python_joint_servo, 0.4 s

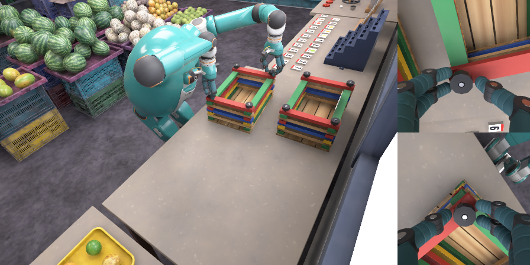R joints 150 78 -92 137 -60 81 131, 330 -149 953, 0 -1 -100, -70 71 0, 31, tips 0 -24 146, 12 23 146, -12 24 147. L joints 121 56 -65 94 -80 103 -134, 525 108 954, 0 0 -100, -93 36 0, 30, tips 0 24 145, 12 -23 146, -12 -24 146. Torso joints 355. Base. Camera 745 -940 1585, -39 61 -69, 89 45 -10
right.servo_j([2.614, 1.367, -1.610, 2.399, -1.041, 1.415, 2.288])
right.gripper.move(0.031)
right.move_thumb(0.000, -0.024, 0.146)
right.move_index(0.012, 0.023, 0.146)
right.move_middle(-0.012, 0.024, 0.147)
left.servo_j([2.108, 0.973, -1.135, 1.633, -1.388, 1.794, -2.338])
left.gripper.move(0.030)
left.move_thumb(0.000, 0.024, 0.145)
left.move_index(0.012, -0.023, 0.146)
left.move_middle(-0.012, -0.024, 0.146)
torso.move(0.355)
base.move(0.000, 0.000, 0.000)

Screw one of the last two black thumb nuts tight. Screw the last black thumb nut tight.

right.servo_j([2.524, 1.360, -1.504, 2.397, -1.052, 1.457, 1.397])
right.gripper.move(0.033)
right.move_thumb(0.000, -0.025, 0.146)
left.servo_j([2.157, 0.985, -1.215, 1.633, -1.352, 1.746, -1.420])
left.gripper.move(0.033)
left.move_thumb(0.000, 0.025, 0.145)
